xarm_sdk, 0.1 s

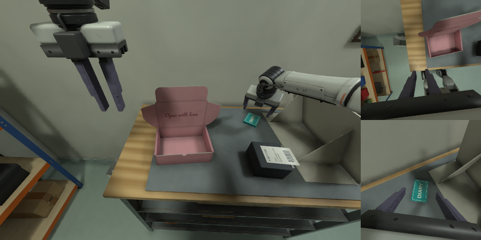R 694 -397 100, 40 -30 -87, -61 -79 0, 102. L 421 170 330, 0 0 -100, 0 -100 0, 30. Base. Head 0 42. Camera 154 0 522, 74 0 -67, 0 -100 0
right.set_servo_cartesian([694.1, -397.2, 100.4, -179.8, -29.9, -37.8])
right.set_gripper_position(679)
left.set_servo_cartesian([421.4, 169.7, 330.5, -179.7, -0.2, 0.1])
left.set_gripper_position(199)
base.move(0.0, 0.0, 0.0)
head.move(0.0, 42.1)

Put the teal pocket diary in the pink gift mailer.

right.set_servo_cartesian([695.7, -398.0, 94.8, -179.8, -29.9, -37.8])
left.set_servo_cartesian([421.4, 169.6, 330.5, -179.7, -0.2, 0.1])
base.move(0.0, -0.1, 0.0)
